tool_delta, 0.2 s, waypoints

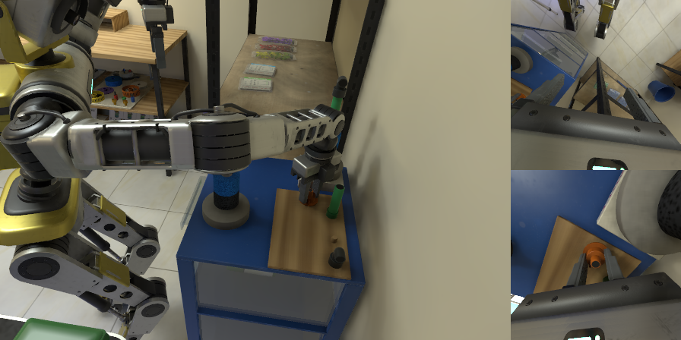R 169 534 594, 0 100 0, 82 0 57, 30. L -229 289 828, 0 100 0, -34 0 94, 110. Base. Camera 558, 4 61 79, 100 -6 0

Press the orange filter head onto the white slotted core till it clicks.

R500500486500500500470 L500500500
